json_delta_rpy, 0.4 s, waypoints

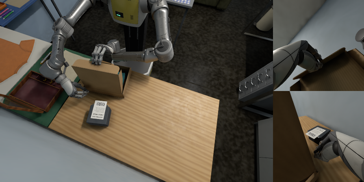R 784 -15 78, -35 46 -82, 79 61 1, 0, tips 17 44 134, 25 55 136, 7 54 135, -11 55 132. L 675 58 275, 99 8 -11, -11 -1 -99, 0, tips 17 -42 134, 25 -57 135, 6 -57 135, -11 -57 131. Base. Camera 996 400 812, -40 -13 -90, -34 94 1

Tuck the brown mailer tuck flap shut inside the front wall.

{"right": {"position": {"x": 0.3, "y": -0.1, "z": -0.2}, "rotation": {"roll": 0.0, "pitch": -0.1, "yaw": -0.1}, "thumb": {"thumb_x": 0.0, "thumb_y": 3.8, "thumb_z": -1.3}, "index": {"index_x": -0.6, "index_y": -2.7, "index_z": -1.0}, "middle": {"middle_x": -0.1, "middle_y": 0.0, "middle_z": -0.2}, "ring": {"ring_x": 0.0, "ring_y": -0.1, "ring_z": 0.0}}, "left": {"position": {"x": -13.5, "y": -2.0, "z": 0.5}, "rotation": {"roll": 0.0, "pitch": 0.2, "yaw": 0.6}, "thumb": {"thumb_x": -5.0, "thumb_y": -11.9, "thumb_z": -4.1}, "index": {"index_x": -1.3, "index_y": 6.0, "index_z": -2.1}, "middle": {"middle_x": -0.4, "middle_y": 6.8, "middle_z": -2.9}, "ring": {"ring_x": 0.0, "ring_y": 1.8, "ring_z": -0.8}}, "base": {"forward": 0.1, "left": 0.2, "turn_left": 0.0}}
